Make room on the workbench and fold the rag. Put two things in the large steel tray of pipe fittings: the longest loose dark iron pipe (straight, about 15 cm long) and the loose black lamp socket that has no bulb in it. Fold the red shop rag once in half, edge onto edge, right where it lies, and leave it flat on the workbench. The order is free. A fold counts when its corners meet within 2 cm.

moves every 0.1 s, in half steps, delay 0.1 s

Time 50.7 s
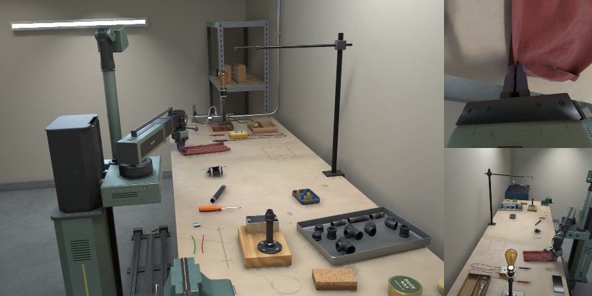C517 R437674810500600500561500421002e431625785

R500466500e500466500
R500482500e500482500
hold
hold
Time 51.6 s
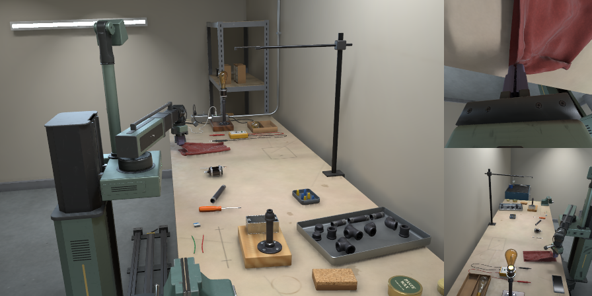C517 R437668810502600496559495419002e431619787

R499492504473516485500
R499490506473516485500
R497488505475516484500
R496486503479514485500
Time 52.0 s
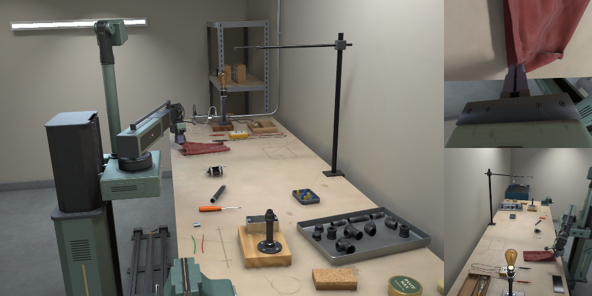C517 R436666811511596476547474416002e427619797

R499488504484510489500
R500494502
hold
hold
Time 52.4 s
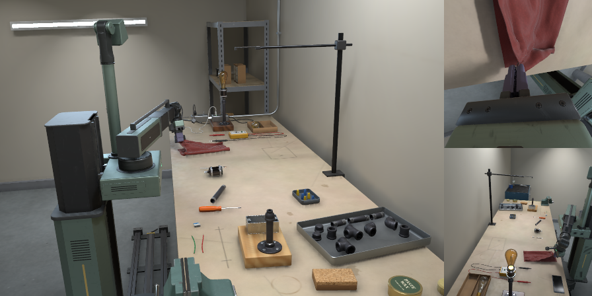C517 R436664812516593466540463416002e425619803

hold
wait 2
R500502500500492500500
R498502500502486502500
R498502500502482502500
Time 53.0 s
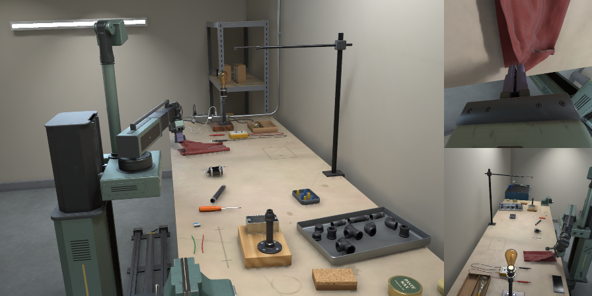C517 R436664812517593468544463418002e424619803

R498502500502478502500
R498502502502480502500
R498500500502486500500
R500500500502492500500
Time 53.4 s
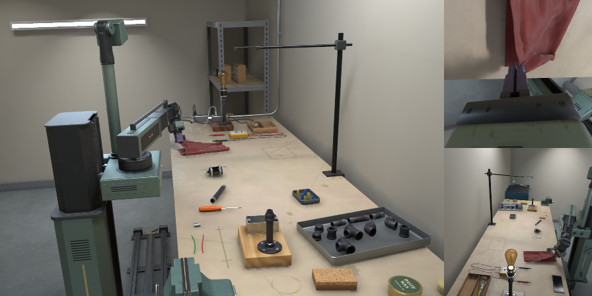C517 R435665812520594472555465424002e423619801

R500500500
hold
hold
R500504500
R500518500e500518502
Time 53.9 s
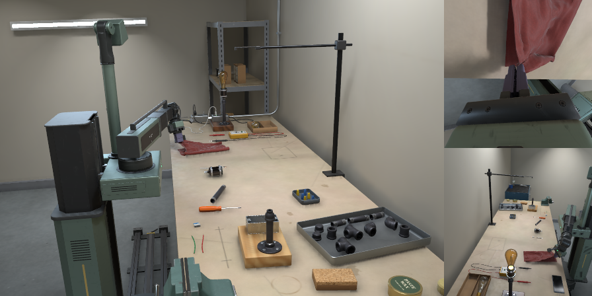C517 R435665812521594473557466425002e422619800

R500532500e500532502
R500540500e500540502
R500536500e500536502
R500522500e500524502
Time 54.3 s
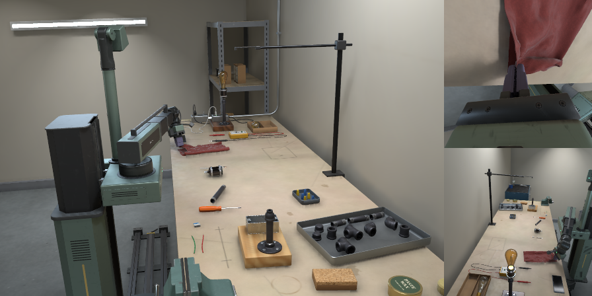C517 R435673812521594473557466425002e422627800

hold
R500500500
hold
hold
R500500500500500500526
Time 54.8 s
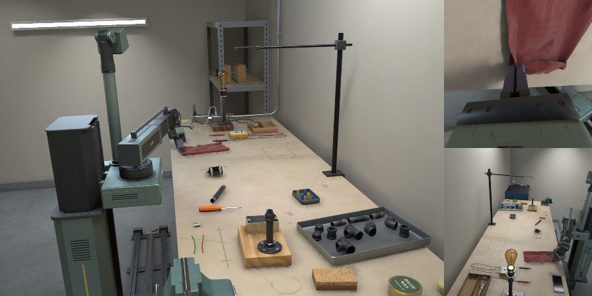C517 R435673812521594473557466425002e422628800

hold
hold
hold
hold
hold
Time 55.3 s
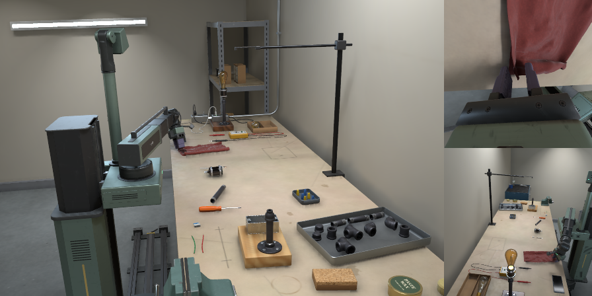C517 R435673812521594473557466425028e422628800

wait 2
R492504512505500505500
R483508521510500508500
R487508519510500508500
R492506512509500506500
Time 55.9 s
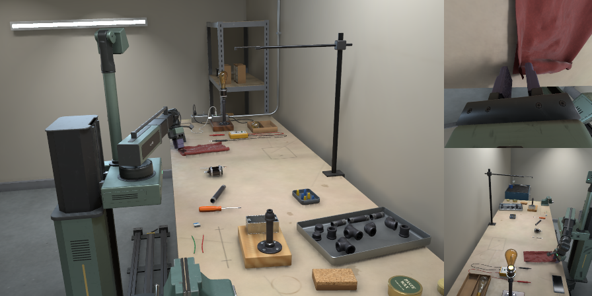C517 R434674814518596476558470424028e422628801

R495504507512500508500
R495506505514500510500
R497506505516500511500
R497506505519500513500
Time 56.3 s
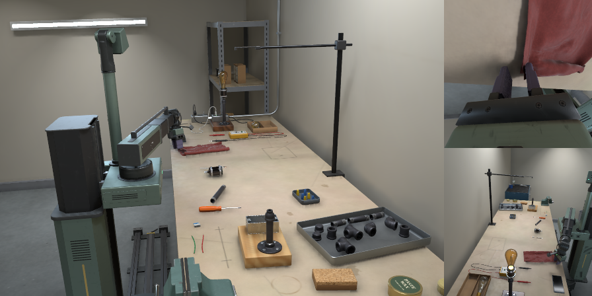C517 R432676816511598486560483422028e424628798

R498504502519500515500
R498502500517500513500
R500500500512500508500
R500500500
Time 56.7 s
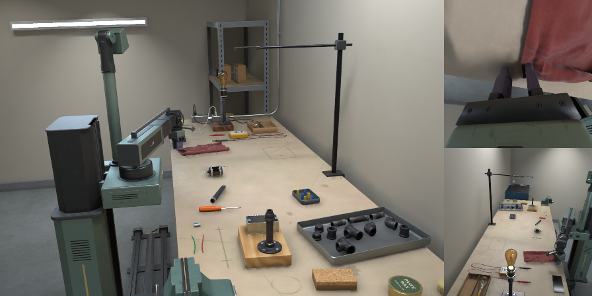C517 R432677817501600499561499421028e427628792

hold
hold
R500496500
R500482500e500482502
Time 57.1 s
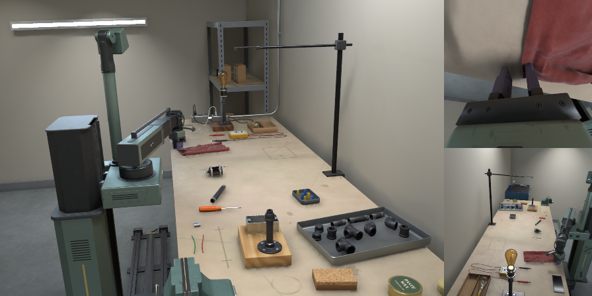C517 R432676817500600500561500421028e427627792

R500466500e500466502
R500454500e500458502
R500454500e500456500
R500462500e500462500
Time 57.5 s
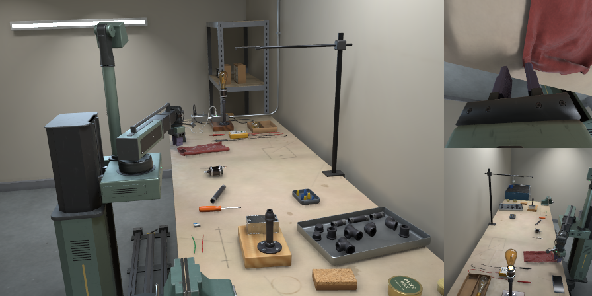C517 R432669817500600500561500421028e427621792

R500478500e500480500
hold
R500502500
hold
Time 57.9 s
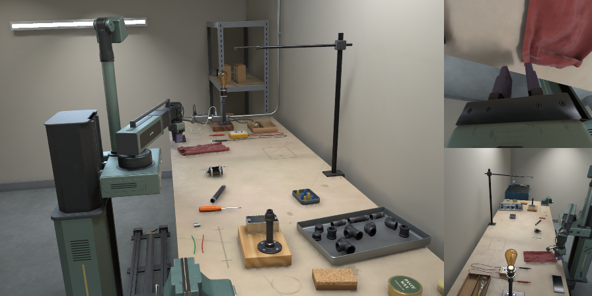C517 R432665817500600500561500421028e427616792

hold
R500500500500502500506
R501500496500508500500
R505500491500516500500
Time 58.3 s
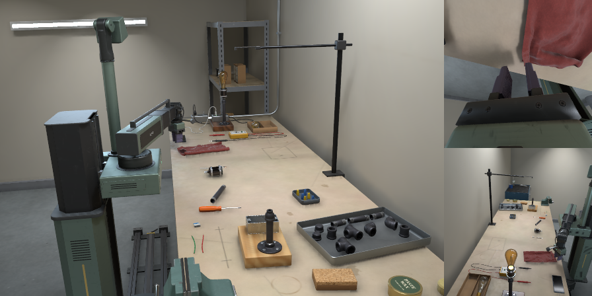C517 R432665817500600500560500420028e427616792

R508500486500526500500
R509500484500532500500
R509500482500534500500
R511500482500534500500
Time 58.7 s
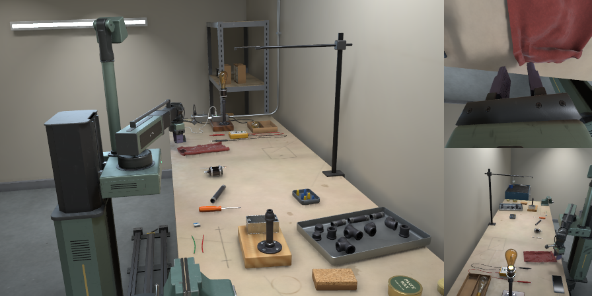C517 R433665814500600500542500409034e428616789

R511500484500534500500
R509500484500536500500
R509500482500536500500
R509500482500534500500
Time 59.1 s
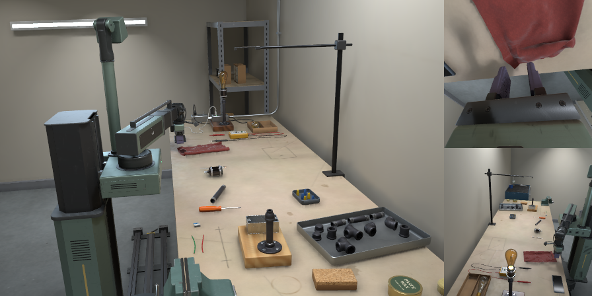C517 R436665810500600500516500401034e430616786

R509500482500534500500
R509500484500534500500
R511500484500534500500
R511500482500534500500
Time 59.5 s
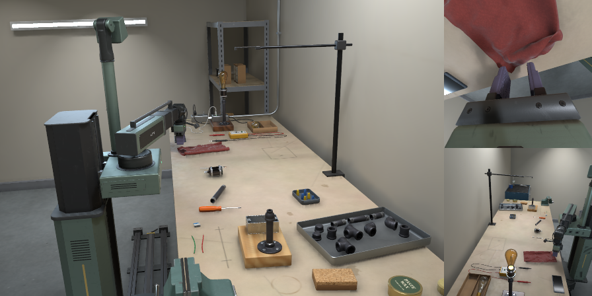C517 R438665806500600500489500401034e432616782

R509500482500534500500
R509500482500534500500
R509500482500534500500
R509500482500534500500
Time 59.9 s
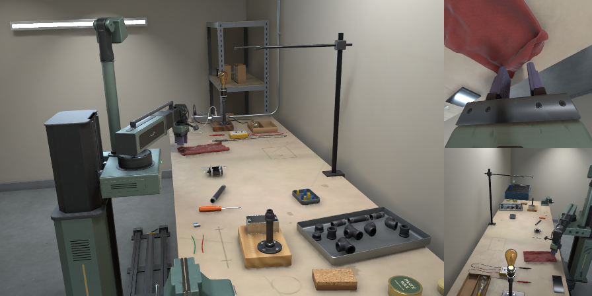C517 R440665801500600500460500409034e434616777

R509500484500534500500
R511500484500534500500
R511500482500534500500
R509500482498534500500
